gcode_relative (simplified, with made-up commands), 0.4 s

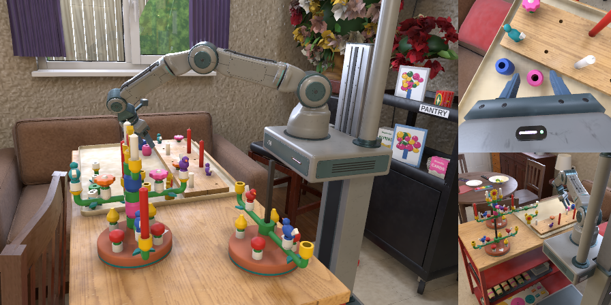R 586 -334 56, -46 -31 -83, -54 84 -1, 60. Base. Camera 741 1062 493, -33 -89 -32, -94 33 4

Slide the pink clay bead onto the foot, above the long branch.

G91 G1 X-0.1 Y1.1 Z-21.6
